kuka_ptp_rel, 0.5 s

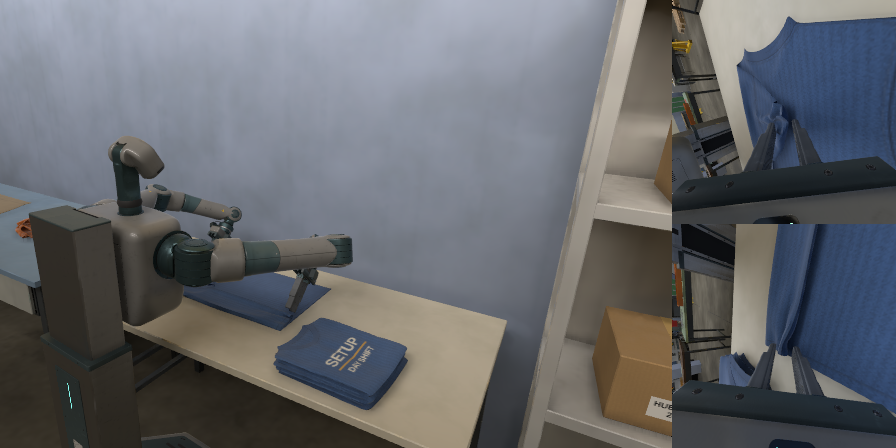R joints 87 33 -107 83 -60 104 -46, 497 -238 843, -70 -6 -71, 70 7 -71, 30. L joints 88 31 -110 65 -55 106 -53, 560 275 844, -70 -7 -71, 70 7 -71, 31. Torso joints 652. Base. Camera -666 -1124 1664, 81 49 -32, 53 -84 5

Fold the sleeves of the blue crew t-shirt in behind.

R: PTP_REL {A1 3.23, A2 0.28, A3 2.06, A4 0.08, A5 -6.04, A6 -4.89, A7 -0.73}
R: GRIP(33.0)
L: PTP_REL {A1 4.49, A2 1.63, A3 -0.32, A4 4.18, A5 -4.94, A6 -7.75, A7 1.03}
L: GRIP(32.5)
SET_torso({t1 1.4})
